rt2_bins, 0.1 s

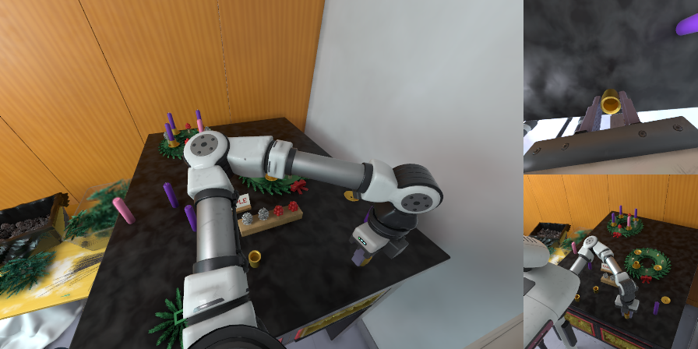R 384 -332 46, 0 0 -100, 14 -99 0, 30. Base. Head -18 38. Camera 252 -27 472, 75 -25 -62, -31 -95 0

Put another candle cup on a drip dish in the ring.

0 133 130 144 128 128 132 195 128 128 128 128 128
